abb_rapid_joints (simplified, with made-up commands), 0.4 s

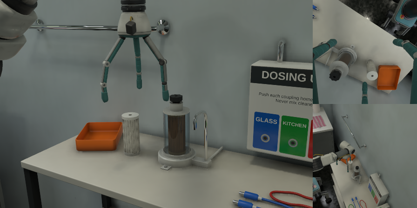R joints -2 132 2 112 -52 71 116, 424 -345 229, -1 1 -100, 13 99 1, 157, tips 0 -85 200, 74 42 200, -74 42 200. Torso joints 282. Base. Camera -349 -748 456, 87 39 -28, 40 -91 -3
MoveAbsJ [-1.7,131.7,2.3,111.6,-52.0,71.0,116.1], v10, fine, tool0;
g_MoveTo 157.2;
Set_thumb [0.0,-84.9,199.7];
Set_index [73.7,42.4,199.9];
Set_middle [-73.7,42.4,199.9];
Set_torso [281.6];
Set_base [0.0,0.0,0.0];

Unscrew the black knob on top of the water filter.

MoveAbsJ [-10.7,135.3,3.7,98.3,-47.5,70.7,132.8], v200, fine, tool0;
g_MoveTo 126.9;
Set_thumb [0.0,-67.5,199.8];
Set_index [59.7,34.7,199.9];
Set_middle [-59.6,34.7,199.9];
Set_base [-0.1,-0.2,0.0];
